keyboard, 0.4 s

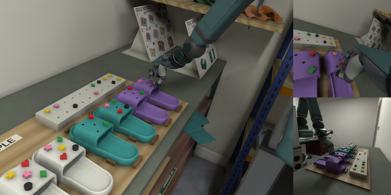R 95 431 864, -21 97 -7, -38 -2 92, 3, tips 18 33 106, 18 58 108, 7 45 64. Base. Camera 518, 8 50 86, 99 -16 0

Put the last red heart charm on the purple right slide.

> a5 f13 s1 x3
